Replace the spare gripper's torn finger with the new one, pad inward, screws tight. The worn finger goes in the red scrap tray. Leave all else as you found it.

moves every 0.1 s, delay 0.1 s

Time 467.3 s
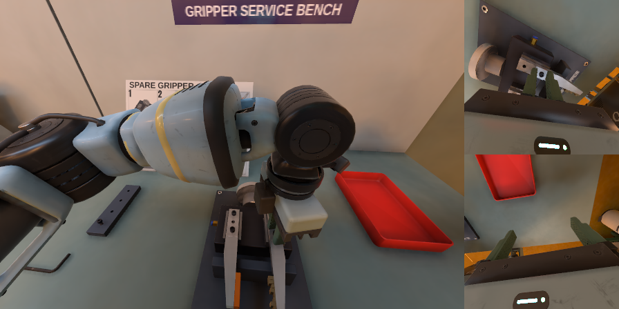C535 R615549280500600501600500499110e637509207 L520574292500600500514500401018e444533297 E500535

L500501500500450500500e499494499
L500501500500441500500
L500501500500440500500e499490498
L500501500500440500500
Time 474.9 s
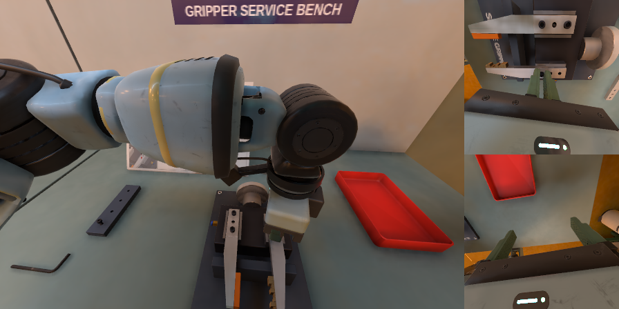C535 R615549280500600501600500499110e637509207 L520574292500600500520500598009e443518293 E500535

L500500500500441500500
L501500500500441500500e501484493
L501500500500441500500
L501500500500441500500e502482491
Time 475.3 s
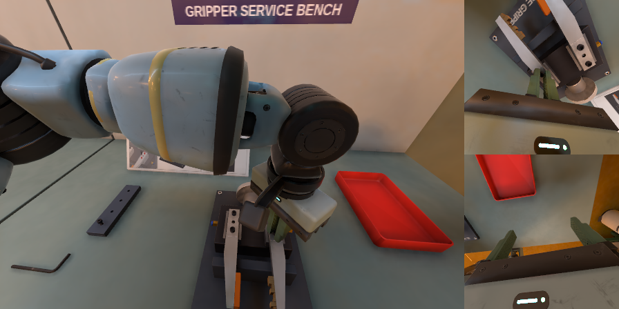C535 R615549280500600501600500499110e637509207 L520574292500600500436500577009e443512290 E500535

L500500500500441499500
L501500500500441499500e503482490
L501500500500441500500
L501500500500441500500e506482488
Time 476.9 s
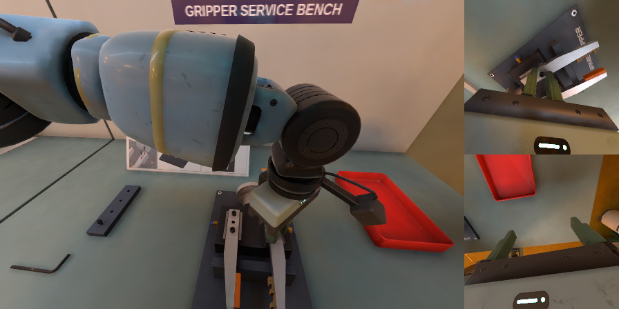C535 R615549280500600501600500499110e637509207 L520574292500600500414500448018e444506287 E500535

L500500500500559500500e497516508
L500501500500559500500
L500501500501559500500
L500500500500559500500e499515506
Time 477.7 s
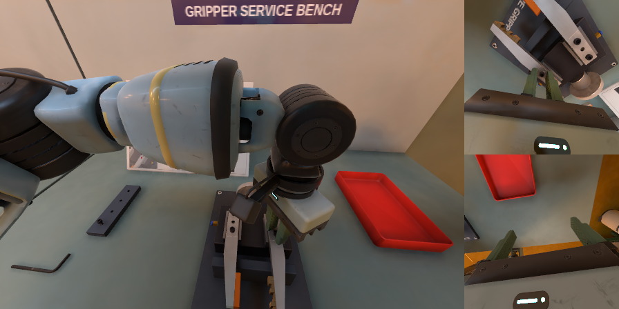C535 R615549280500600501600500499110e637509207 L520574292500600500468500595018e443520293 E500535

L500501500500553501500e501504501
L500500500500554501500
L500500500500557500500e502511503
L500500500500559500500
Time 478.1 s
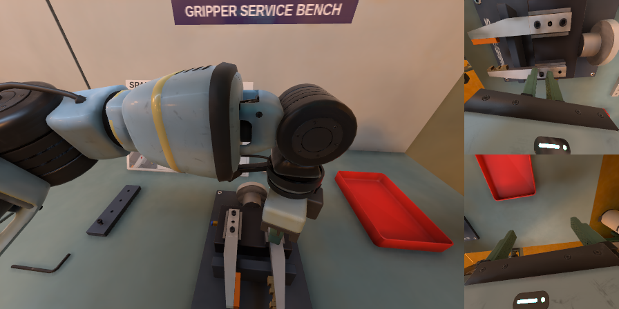C535 R615549280500600501600500499110e637509207 L520574292500600500548500588018e443523294 E500535

L500500500501559500500e501508502
L500500500501559500500
L500500500500559500500
L500501500500560500500e500509502
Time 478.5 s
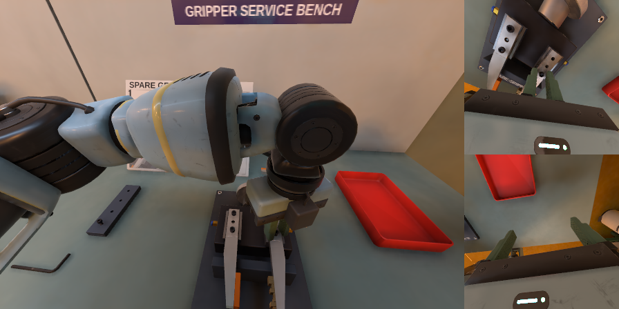C535 R615549280500600501600500499110e637509207 L520574292500600500598500517018e443528296 E500535

L500501500500560500500
L500500500500559500500
L500500500500559500500e502507501
L500500500501559500500
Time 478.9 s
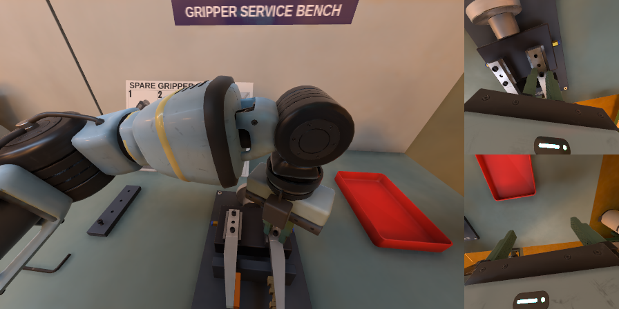C535 R615549280500600501600500499110e637509207 L520574292500600500575500434018e444533296 E500535

L500500500501558500500
L500500500500541500500e501503501
L501500500500518500500
L500500500
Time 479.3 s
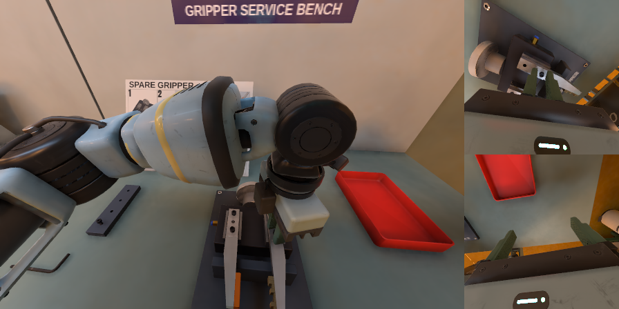C535 R615548280500600501600500499110e637508207 L520574292500600500514500401018e444534297 E500535

hold
hold
hold
L500500500499475500482e498483497
L500500500499450500500
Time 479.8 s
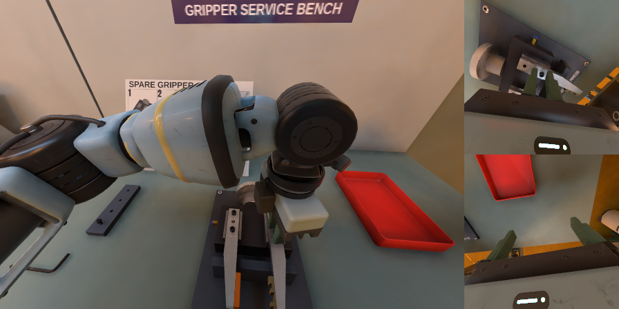C535 R615548280500600501600500499110e637508207 L520574292500600500518500402017e444534296 E500535

L500499500500441500500e497484497
L500499500500441500500
L500499500500441500500
L500499500500441500500e498488497
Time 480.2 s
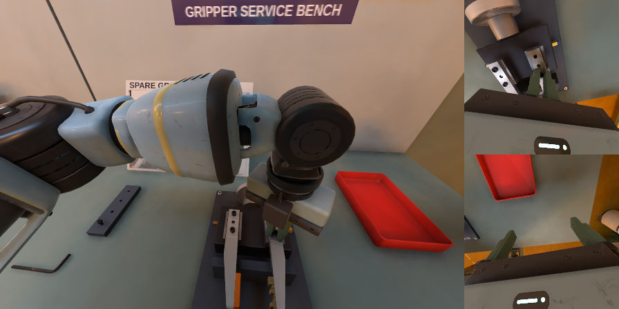C535 R615549280500600501600500499110e637509207 L520575292500600500587500451008e443527295 E500535

L500499500500441500500
L500499500500441500500
L500499500500444500500
L500499500500447500500
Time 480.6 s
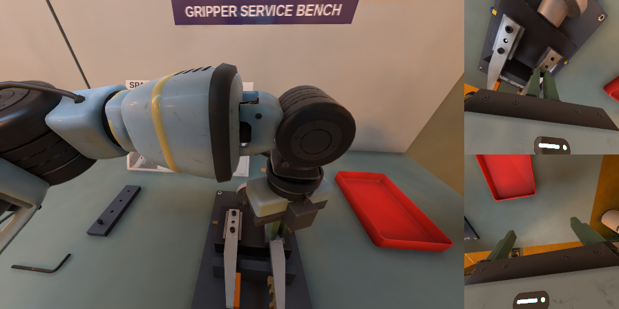C535 R615549280500600501600500499110e637509207 L520574292500600500593500537008e443523294 E500535

L500499500500446500500
L500499500500443500500e500488496
L501499500500441500500
L501499500500441500500e500487495
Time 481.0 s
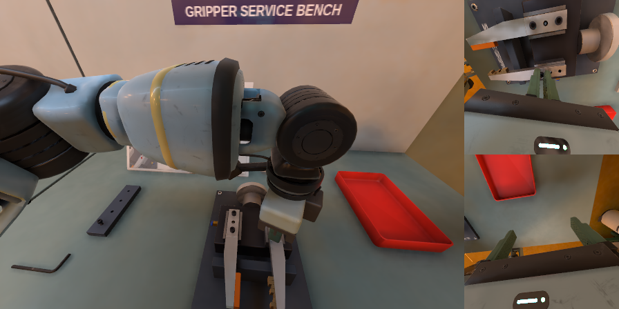C535 R615549280500600501600500499110e637509207 L520574292500600500535500594008e443519293 E500535

L501499500500441499500e500485494
L501499500500441499500
L501499500500441499500e501484493
L501499500500441500500
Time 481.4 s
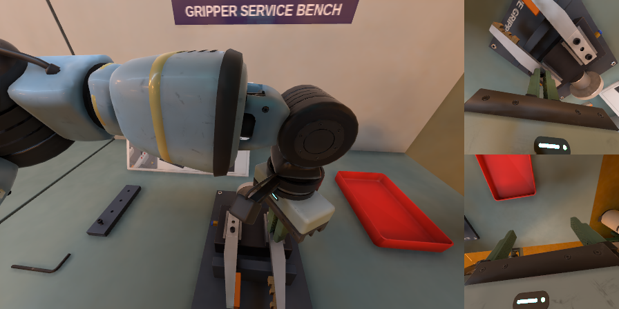C535 R615549280500600501600500499110e637509207 L520574292500600500449500586008e443513291 E500535

L501499500500440500500e502482491
L501499500500441499500
L501499500500441499500e503482489
L501499500500441499500
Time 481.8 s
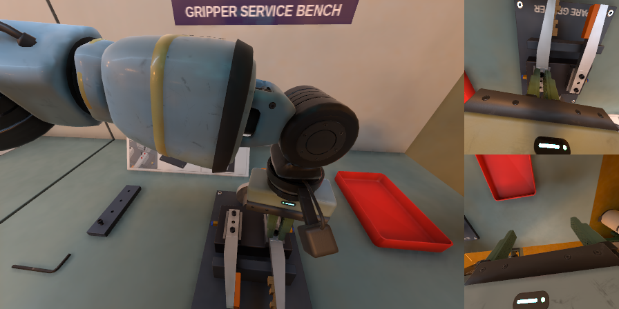C535 R615549280500600501600500499110e637509207 L520574292500600500401500514008e444506287 E500535

L501499500500441500500e505481487
L501499500500441500500
L501499500500441499500e507480485
L501499500500442499500
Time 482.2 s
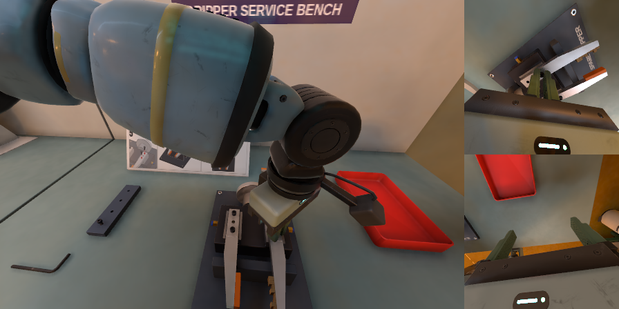C535 R615549280500600501600500499110e637509207 L520574292500600500427500431008e446498282 E500535

L501499500500459500500
L501499500500483500500
hold
hold
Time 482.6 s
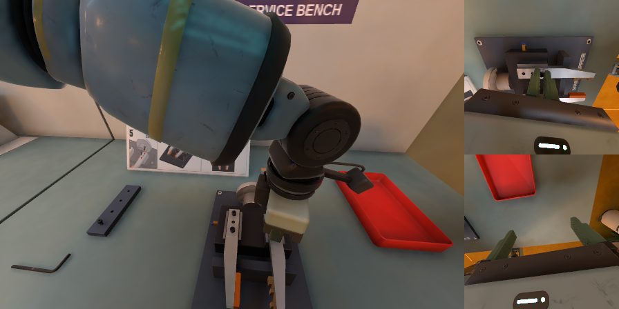C535 R615549280500600501600500499110e637509207 L520574292500600500468500405008e449493278 E500535

L501500499500525500510e489524520
L501500499500550500500e483544534
L498500502500559500500
L499500502500560500500
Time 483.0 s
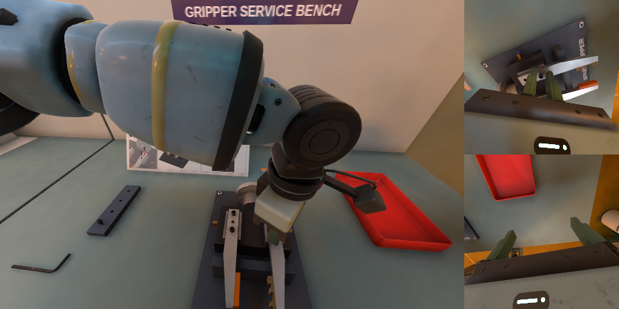C535 R615549280500600501600500499110e637509207 L520574292500600500428500430018e445503285 E500535

L500500500500559500500
L500500500500559500500e498517508
L500501500501559500500
L500500500501559500500e499514506
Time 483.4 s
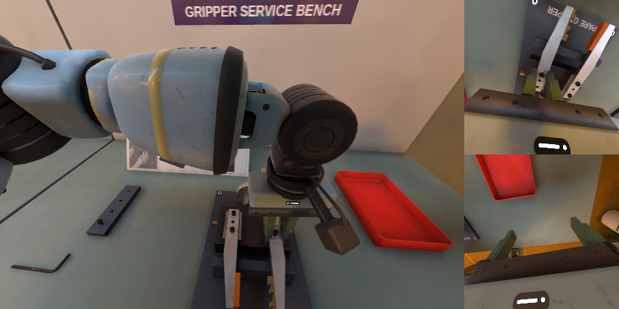C535 R615549280500600501600500499110e637509207 L520574292500600500401500513018e443512290 E500535

L500500500500559500500
L500500500500559500500e500513505
L500501500500559500500
L499500500501559501500e501512504
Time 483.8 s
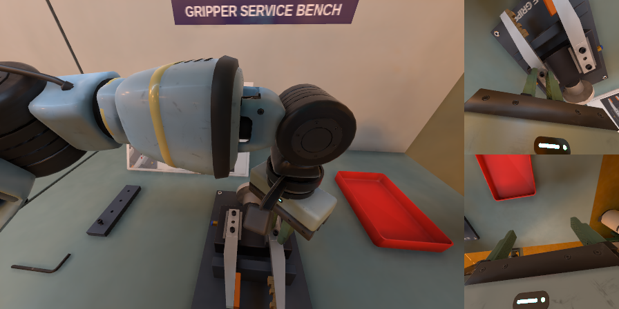C535 R615549280500600501600500499110e637509207 L520574292500600500448500585018e442519293 E500535

L500500500501556500500e501506502
L501500500500553500500e501501500
L500501500500554500500
L500500500501557500500
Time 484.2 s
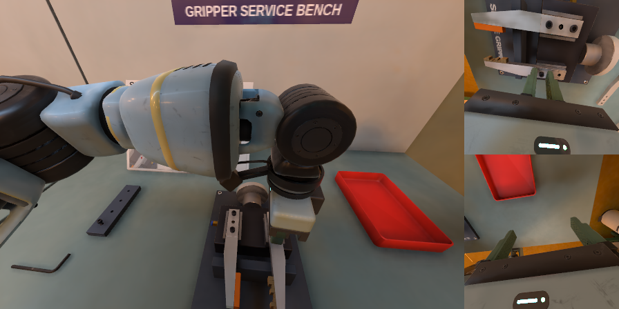C535 R615549280500600501600500499110e637509207 L520574292500600500529500596018e443522294 E500535

L499500500501559500500e500510503
L500500500500559501500
L500500500500559501500e502509502
L500501500500559500500
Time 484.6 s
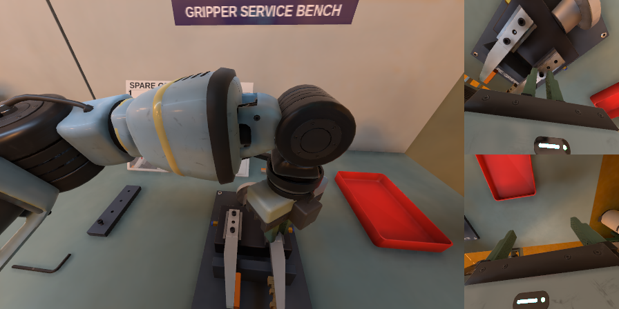C535 R615549280500600501600500499110e637509207 L520574292500600500592500539018e443527295 E500535

L500500500501559500500e499509502
L500500500500559500500
L500500500500560500500e501506501
L500501500500560500500
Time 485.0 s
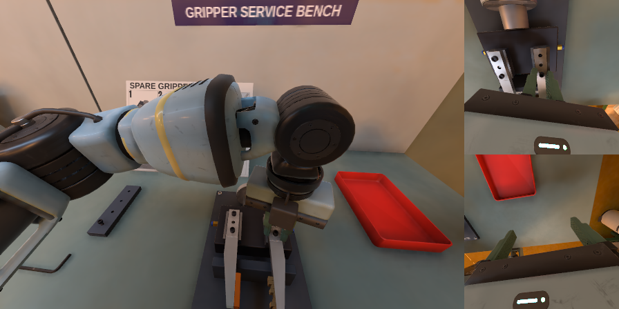C535 R615549280500600501600500499110e637509207 L520575292500600500588500452018e444531296 E500535

L500500500501559500500
L500500500500558500500e501506501
L500500499500541500500
L501500500500518500500
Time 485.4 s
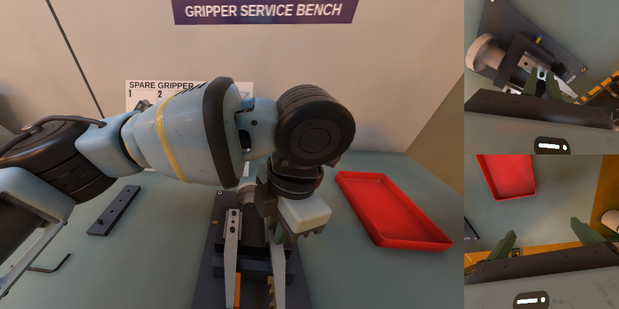C535 R615549280500600501600500499110e637509207 L520574292500600500521500402018e444534297 E500535

hold
L500500500
L500500500500498500482
L500500500500482500500e495486498
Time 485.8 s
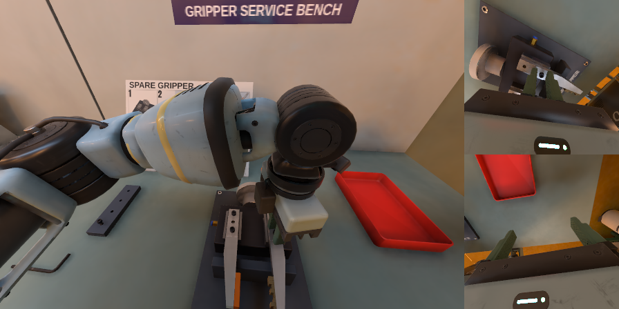C535 R615549280500600501600500499110e637509207 L520574292500600500513500401018e445534297 E500535

L500500500500458500500e494480497
L500500500500444500500
L500500500500441500500e499488497
L500500500500441500500
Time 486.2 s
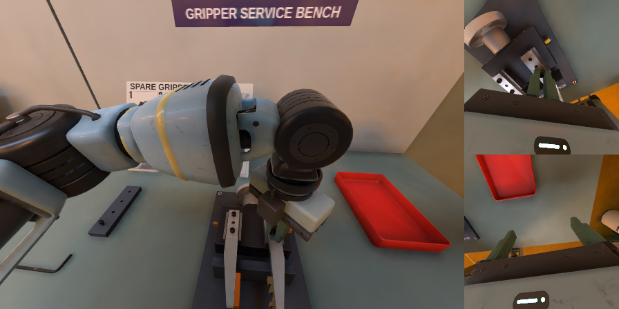C535 R615550281500600501600500499110e637509207 L520575292500600500570500428009e443530296 E500535

L500500500500441500500
L500500500500441500500e499488497
L500500499500441500500
L500500499500443500500
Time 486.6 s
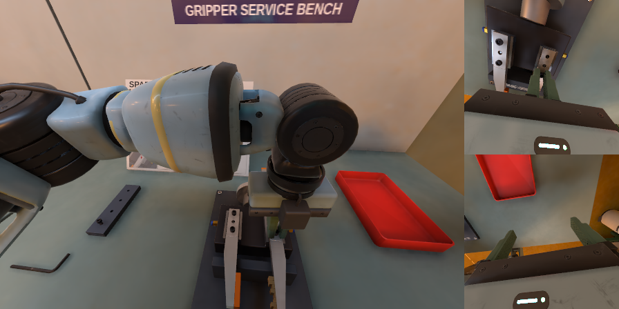C535 R615548280500600501600500499110e637509207 L520574292500600500600500509009e443524294 E500535

L500500499499446499500
L501500500499447499500
L501500500500444500500
L501500500500442500500e501486495
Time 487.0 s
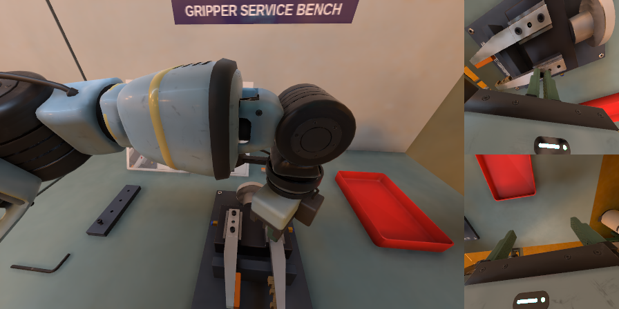C535 R615549280500600501600500499110e637509207 L520574292500600500560500580009e443521294 E500535

L501500500500441500500
L501500500500441500500e501485494
L501500500499441500500
L501500500499441499500e501484493
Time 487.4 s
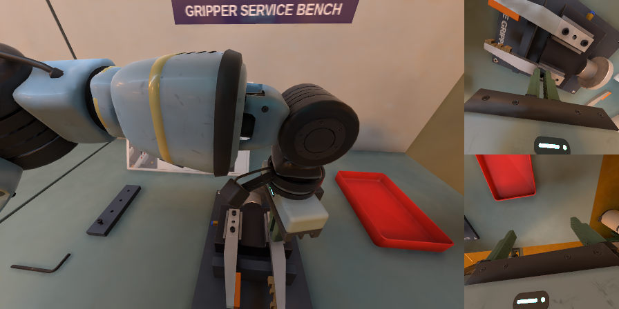C535 R615548280500600501600500499110e637509207 L520574292500600500476500597009e443515291 E500535

L501500500500441499500
L501500500500441500500
L501500500500441500500e503483491
L501500500500441500500
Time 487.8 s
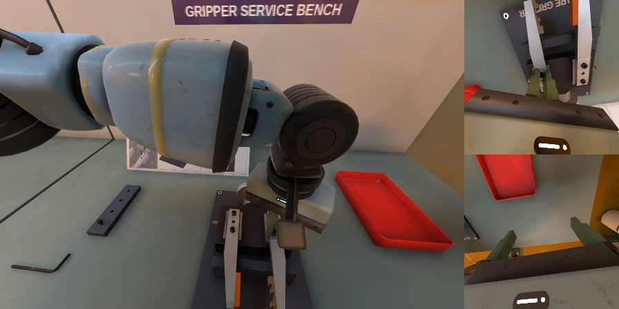C535 R615549280500600501600500499110e637509207 L520574292500600500409500542009e443508288 E500535

L501500500500441500500e505481488
L501500500500441500500
L501500500500441500500e506482487
L501500500500441500500
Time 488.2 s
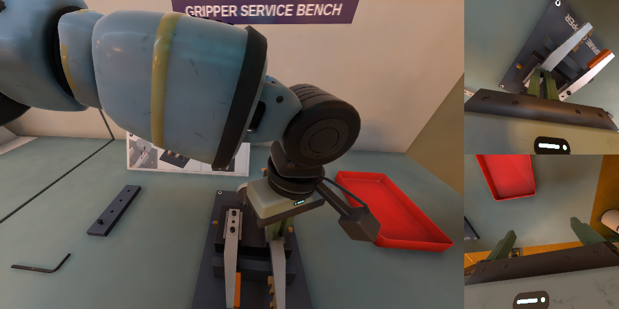C535 R615549280500600501600500499110e637509207 L520574292500600500411500455009e446500284 E500535

L501500500500441500500e508481484
L501500500500452499500
L501500500500475500500
hold
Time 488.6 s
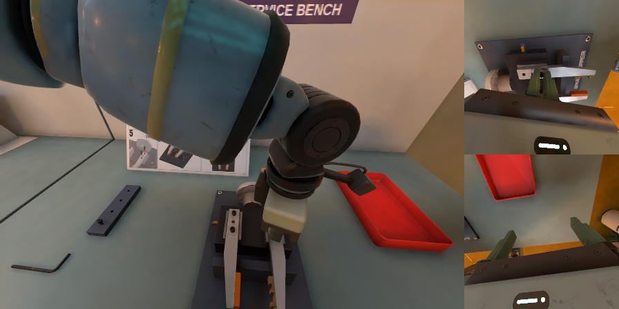C535 R615549280500600501600500499110e637509207 L520574292500600500466500406009e448493278 E500535

hold
L501500499500526500510e488524521
L501500499500551500500e482543534
L500500500500559499500
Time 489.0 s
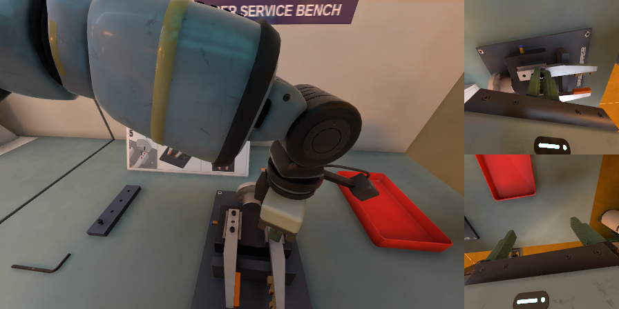C535 R615549280500600501600500499110e637509207 L519574292499600500446499416009e447497280 E500535

L500500500500560499500
L500500500500560500500
L500500500500559500500e498518509
L500500501500559500500
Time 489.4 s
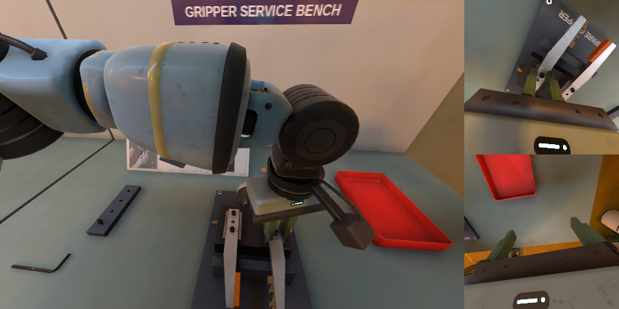C535 R615549280500600501600500499110e637509207 L520574292500600500400500490019e443510289 E500535

L500500500500560500500e499516507
L500500500500559500500
L500500500501559500500e500513505
L500501500501559500500
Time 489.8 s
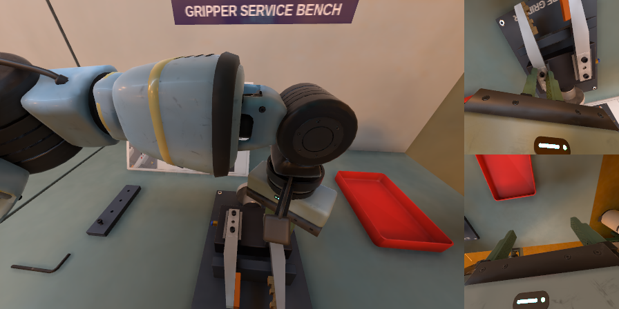C535 R615549280500600501600500499110e637509207 L520574292500600500430500572019e442517292 E500535

L499501500500559501500e501512504
L500500500500556501500e501506502
L500500500501553500500e501503501
L500500500500554500500
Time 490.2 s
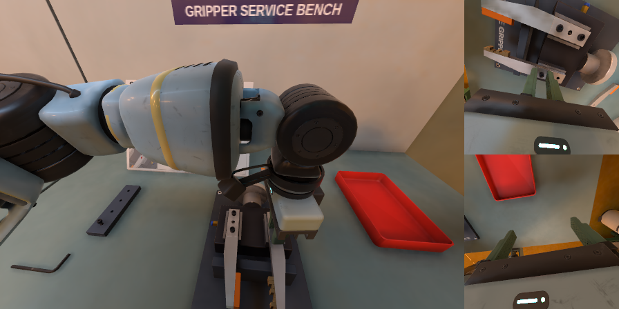C535 R615549280500600501600500499110e637509207 L520574292500600500509500600019e443521294 E500535

L500500500500557500500e501510503
L500500500500559500500
L500500500501559500500
L500501500501559500500e501509502
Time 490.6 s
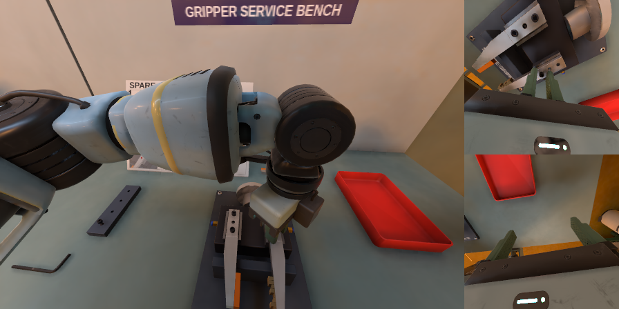C535 R615549280500600501600500499110e637509207 L520574292500600500582500558019e443526295 E500535

L500500500500559500500
L500500500500559500500e500509502
L500500500501559500500
L500501500501559500500e502506501
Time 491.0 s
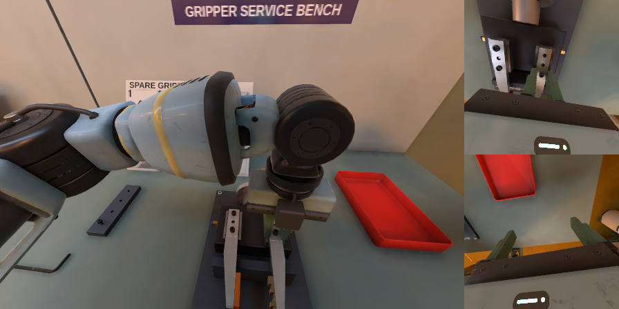C535 R615549280500600501600500499110e637509207 L520574292500600500596500473019e443530296 E500535

L500501500500559500500
L500499500500560500500
L500500500500559500500e502506501
L500501500500541500500
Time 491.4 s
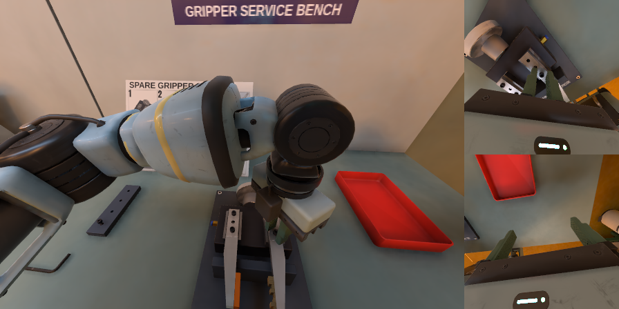C535 R615549280500600501600500499110e637509207 L520574292500600500539500408019e444534297 E500535

L500500500500517500500
L500500500500504500500
hold
L500500500500499500481
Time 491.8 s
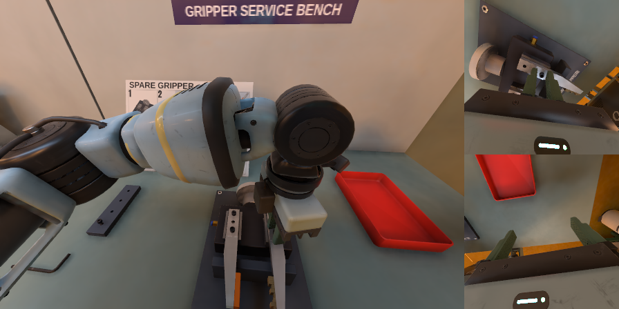C535 R615549280500600501600500499110e637509207 L520574292500600500513500401019e444534297 E500535

L500500500500482500500e497486498
L500500500500458500500e498477496
L500499500500444500500
L500499500500441500500
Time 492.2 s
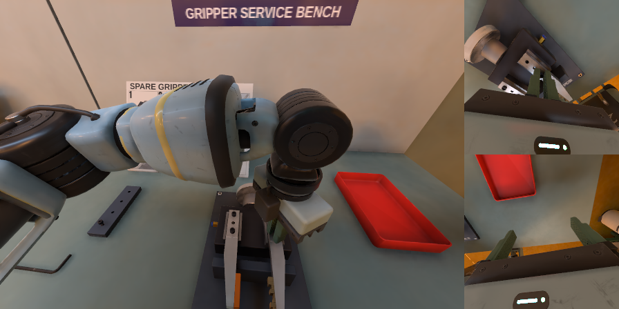C535 R615549280500600501600500499110e637508207 L520574292500600500552500414009e443529296 E500535

L500499500500440500500e499490498
L500499500500440500500
L500499500500441500500e499486496
L500499500500441500500
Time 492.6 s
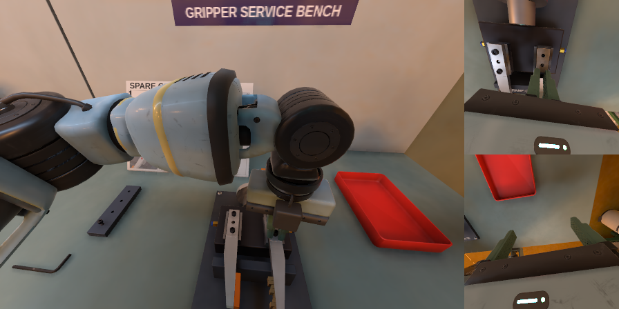C535 R615549280500600501600500499110e637509207 L520575292500600500599500487009e443526295 E500535

L500499500500443500500
L500499500500447500500
L500499500500447500500
L500499500500444500500
